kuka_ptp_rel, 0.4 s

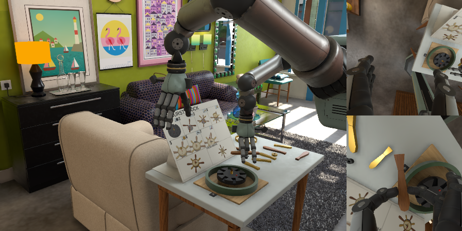R joints 85 23 -106 106 -70 -6 41, 436 -57 91, -4 7 -100, -65 75 8, 16, tips 0 -20 129, 23 91 138, 0 13 131, -23 91 138. L joints 147 51 -142 111 -76 28 -128, 478 365 351, 0 0 -100, 9 -100 0, 126, tips 0 76 145, 23 -74 147, 0 -74 147, -23 -74 147. Torso joints 805. Base. Camera -109 1091 640, 61 -74 -29, -77 -64 1

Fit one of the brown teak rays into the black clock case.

R: PTP_REL {A1 -3.12, A2 -11.70, A3 4.87, A4 -19.20, A5 -1.25, A6 0.18, A7 21.70}
R: GRIP(0.7)
L: PTP_REL {A1 0.07, A2 0.02, A3 0.03, A4 0.11, A5 -0.03, A6 -0.01, A7 0.08}
